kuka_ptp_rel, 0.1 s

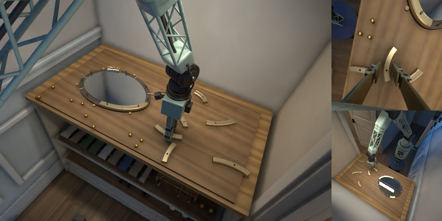R joints 21 45 107 0 28 -118, 736 -265 42, 0 0 -100, 99 12 0, 41. Torso joints 142. Base. Camera 168 -455 817, 63 25 -73, 47 -88 10

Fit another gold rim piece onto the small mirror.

PTP_REL {A1 -0.01, A2 -0.01, A3 -0.02, A4 -0.01, A5 0.08, A6 0.00}
GRIP(15.7)
